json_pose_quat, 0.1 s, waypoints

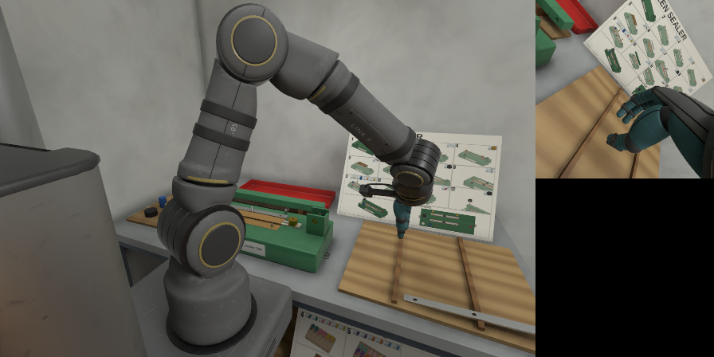R 388 -275 117, 3 -5 -100, 100 -5 4, 27, tips 13 19 105, 20 59 105, 6 59 105. Base. Camera -210 -248 437, 84 42 -34, 44 -90 -3
{"arm": {"position": [0.388, -0.275, 0.117], "rotation": [0.029, 0.723, 0.690, -0.005], "gripper": 0.027, "thumb": [0.013, 0.019, 0.105], "index": [0.020, 0.059, 0.105], "middle": [0.006, 0.059, 0.105]}, "base": [0.000, 0.000, 0.000]}

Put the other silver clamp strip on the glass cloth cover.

{"arm": {"position": [0.327, -0.351, 0.106], "rotation": [0.010, 0.730, 0.684, 0.015], "gripper": 0.026}, "base": [0.001, -0.001, 0.000]}
